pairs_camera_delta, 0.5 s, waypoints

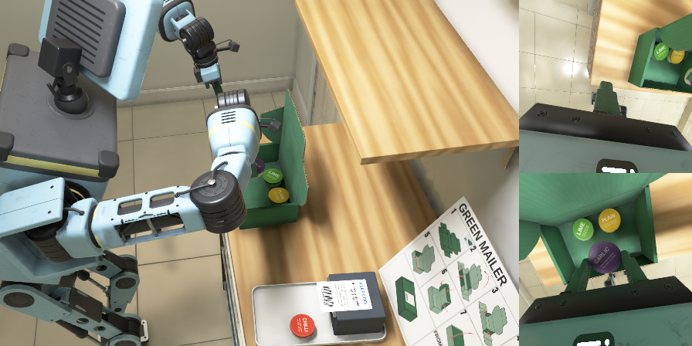R -20 -23 1458, 19 65 73, 12 73 -68, 56. L -110 -215 1604, 27 74 62, 13 61 -78, 0. Base. Camera 1188, 1 -68 -73

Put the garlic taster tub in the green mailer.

R: position x=-5 y=+19 z=+89 rotation rx=+0.2 ry=-2.1 rz=-2.3 grip=-5 | L: position x=+1 y=+1 z=+0 rotation rx=-0.2 ry=+0.0 rz=+0.0 | base forward=+0 left=+0 turn_left=+0.0
